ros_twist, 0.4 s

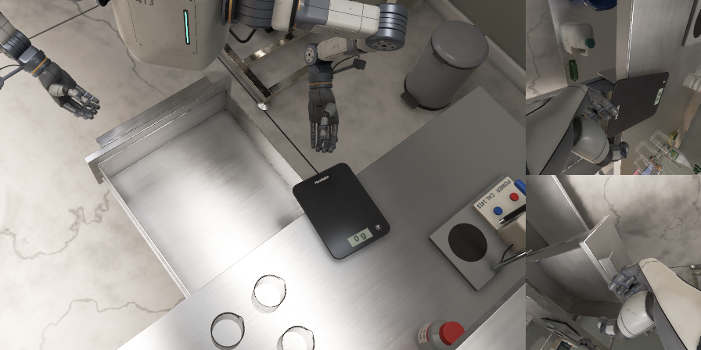R 158 -209 884, 33 94 0, 5 -2 -100, 44, tips 15 17 125, 21 76 125, 4 76 125, -13 77 122, -28 79 110. L 167 399 916, 100 -4 6, -7 -42 91, 44, tips 15 -17 124, 21 -76 125, 4 -77 125, -13 -77 122, -27 -79 110. Camera 783 216 2018, -41 3 -91, -13 99 9

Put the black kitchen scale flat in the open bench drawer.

right_twist: {linear: {x: 0.000, y: 0.000, z: 0.000}, angular: {x: 0.00, y: 0.00, z: 0.00}}
right_gripper: {position: 0.045}
right_thumb: {thumb_x: 0.000, thumb_y: 0.000, thumb_z: 0.000}
right_index: {index_x: 0.000, index_y: 0.000, index_z: 0.000}
right_middle: {middle_x: 0.000, middle_y: 0.000, middle_z: 0.000}
right_ring: {ring_x: 0.000, ring_y: 0.000, ring_z: 0.000}
right_little: {little_x: 0.000, little_y: 0.000, little_z: 0.000}
left_twist: {linear: {x: -0.030, y: 0.009, z: -0.076}, angular: {x: -0.54, y: -0.02, z: 0.47}}
left_gripper: {position: 0.044}
left_thumb: {thumb_x: 0.000, thumb_y: 0.000, thumb_z: 0.000}
left_index: {index_x: 0.000, index_y: 0.000, index_z: 0.000}
left_middle: {middle_x: 0.000, middle_y: 0.000, middle_z: 0.000}
left_ring: {ring_x: 0.000, ring_y: 0.000, ring_z: 0.000}
left_little: {little_x: 0.000, little_y: 0.000, little_z: 0.000}
